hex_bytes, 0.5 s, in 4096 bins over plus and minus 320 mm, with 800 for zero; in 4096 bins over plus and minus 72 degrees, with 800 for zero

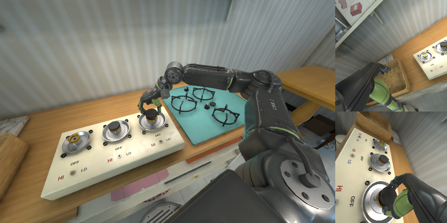R -80 370 391, 1 100 0, -99 1 13, 52, tips 15 12 124, 24 79 125, 6 79 125, -10 42 56, -22 41 51. L -478 73 -45, 0 100 0, 52 0 -85, 96, tips 15 12 123, 21 -106 124, 4 -106 125, -13 -107 122, -28 -104 102. Base. Head -32 43. Camera 1362, 0 68 73, 100 0 0

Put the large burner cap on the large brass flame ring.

7F780A82C7F38027F19D5800800800800800800800800800800800800800800800800800800800800800000800800800800800800800800800800800800800800800800800800800800
